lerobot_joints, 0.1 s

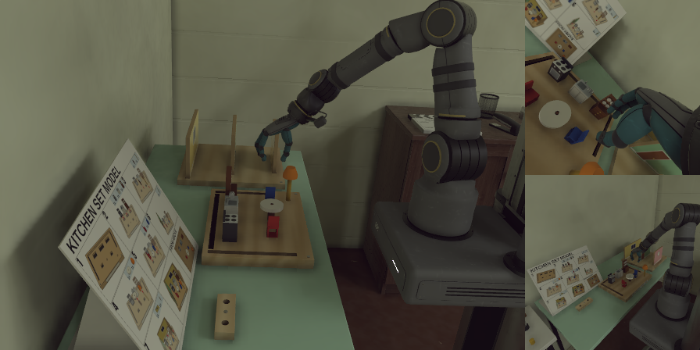R joints 77 12 35 121 43 25 -79, 411 -227 153, 2 -3 -100, 100 -3 2, 35, tips 12 16 104, 18 63 105, 4 63 105. Torso joints 542. Base. Camera 502 931 621, -5 -91 -41, -100 3 6
{"j1.pos": 76.9, "j2.pos": 11.7, "j3.pos": 35.2, "j4.pos": 121.2, "j5.pos": 42.9, "j6.pos": 25.1, "j7.pos": -78.6, "grip.pos": 43, "thumb_x.pos": 12.2, "thumb_y.pos": 15.6, "thumb_z.pos": 104.3, "index_x.pos": 17.9, "index_y.pos": 63.4, "index_z.pos": 105.3, "middle_x.pos": 3.6, "middle_y.pos": 63.1, "middle_z.pos": 104.7, "t1.pos": 541.6, "forward.pos": 0.0, "left.pos": 0.0, "turn_left.pos": 0.0}

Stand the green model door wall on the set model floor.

{"j1.pos": 76.5, "j2.pos": 9.8, "j3.pos": 34.6, "j4.pos": 120.5, "j5.pos": 41.8, "j6.pos": 27.5, "j7.pos": -76.3, "grip.pos": 43, "thumb_x.pos": 12.4, "thumb_y.pos": 15.9, "thumb_z.pos": 104.2, "index_x.pos": 17.9, "index_y.pos": 63.4, "index_z.pos": 105.3, "middle_x.pos": 3.6, "middle_y.pos": 63.5, "middle_z.pos": 104.6, "t1.pos": 541.6, "forward.pos": 0.1, "left.pos": 0.0, "turn_left.pos": 0.0}
